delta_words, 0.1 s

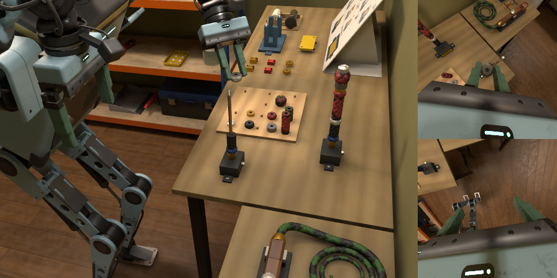R -217 372 546, 0 100 0, -29 0 -96, 110. L 29 487 858, 22 76 -61, -94 0 -34, 27. Base. Camera 741, -4 62 78, 100 7 0

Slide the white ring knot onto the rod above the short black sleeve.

R right 0 tipaway 0 L left 14 up 12 near 36 ccw 4 close 27
